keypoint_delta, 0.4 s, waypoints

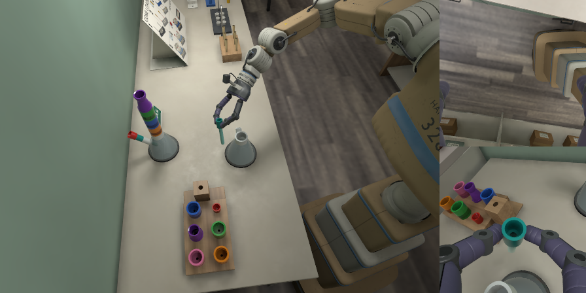R -30 685 515, -55 50 -67, -57 36 74, 16, tips 0 -16 146, 0 17 146. L 376 360 -281, 0 100 0, -34 0 94, 126, tips 0 75 146, 0 -74 147. Base. Camera 888, -4 85 52, 100 5 0

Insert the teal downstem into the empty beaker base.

R573542627458474519486474496t500518492i500473487 L500500500
